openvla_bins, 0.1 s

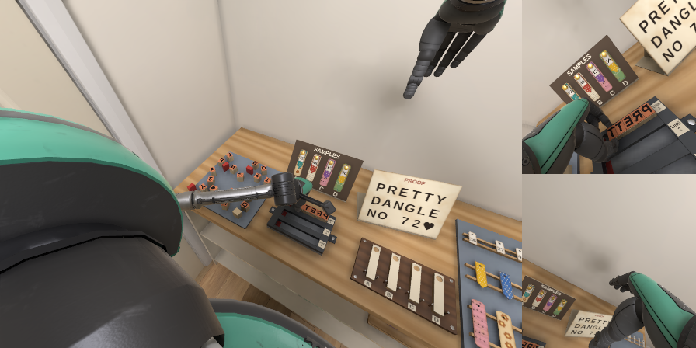R 285 -173 369, 3 67 74, 60 -60 52, 96, tips 15 -12 123, 21 106 124, 4 106 125, -13 107 122, -28 104 102. L 128 98 650, 6 66 75, -51 67 -55, 10, tips 14 -29 124, 15 -62 126, 7 -45 63, -10 -42 56, -22 -42 51. Base. Head 37 46. Camera 1390, -3 -67 -74

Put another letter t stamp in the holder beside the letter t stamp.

128 128 128 128 128 128 255 128 128 128 128 128 128 128 128 128 128 128 128 128 128 128 128 128 128 128 128 128 0 128 133 129 127 123 129 128 128 128 128 127 127 128 128 128 128 128 128 128 128
